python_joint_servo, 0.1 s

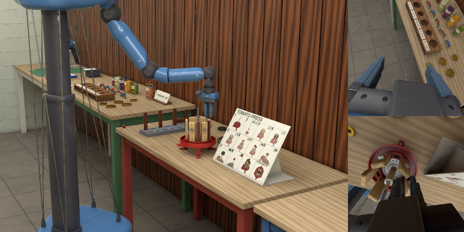R joints 64 29 66 0 -95 -67, 309 -690 976, 0 0 -100, 4 -100 0, 20. L joints 38 8 129 0 -95 0, 459 512 1196, 53 41 -74, 62 -79 0, 94. Torso joints 845. Base. Camera -2069 -2100 1673, 80 55 -25, 57 -82 0
right.servo_j([1.122, 0.500, 1.155, 0.003, -1.651, -1.166])
right.gripper.move(0.020)
left.servo_j([0.661, 0.142, 2.244, -0.003, -1.654, -0.001])
left.gripper.move(0.094)
torso.move(0.845)
base.move(0.000, 0.000, 0.000)

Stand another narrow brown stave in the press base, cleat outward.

right.servo_j([1.040, 0.480, 1.210, 0.020, -1.676, -1.030])
right.gripper.move(0.028)
left.servo_j([0.662, 0.143, 2.242, -0.002, -1.653, -0.001])
